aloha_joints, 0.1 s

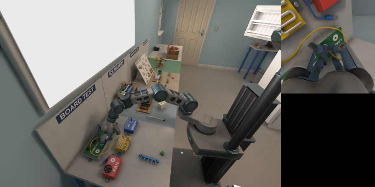R joints 26 -44 56 53 -20 40 30, 783 219 72, 36 39 -85, 92 2 40, 5, tips 0 -11 156, 12 0 157, 0 13 156, -13 0 157. Torso joints 541. Base. Camera 482 713 824, 8 -82 -57, -99 -11 2
[0.451, -0.776, 0.974, 0.930, -0.347, 0.705, 0.519, 0.03, 0.000, -0.011, 0.156, 0.012, 0.000, 0.157, 0.000, 0.013, 0.156, -0.013, 0.000, 0.157, 0.541, 0.000, 0.000, 0.000]

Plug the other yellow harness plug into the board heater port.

[0.454, -0.781, 0.983, 0.914, -0.349, 0.716, 0.524, 0.00, 0.000, 0.010, 0.140, -0.023, 0.000, 0.127, 0.000, -0.020, 0.128, 0.022, 0.000, 0.127, 0.541, 0.000, 0.000, 0.000]
